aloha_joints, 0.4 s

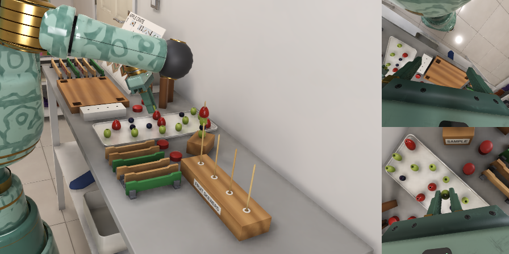R joints 80 34 -92 111 100 -123 -4, 454 -180 90, 22 -30 -93, -82 -57 -1, 20. L joints 123 41 -92 144 146 -100 131, 256 138 282, 0 0 -100, 0 100 0, 110. Torso joints 365. Base. Camera -282 -969 548, 69 58 -43, 67 -74 8
[2.155, 0.721, -1.609, 2.505, 2.556, -1.746, 2.287, 1.00, 1.396, 0.588, -1.610, 1.931, 1.745, -2.146, -0.076, 0.18, 0.365, 0.000, 0.000, 0.000]

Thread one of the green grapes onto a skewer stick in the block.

[2.156, 0.720, -1.609, 2.505, 2.556, -1.746, 2.288, 1.00, 1.427, 0.929, -1.555, 2.200, 1.742, -2.124, -0.299, 0.16, 0.365, 0.000, 0.000, 0.000]
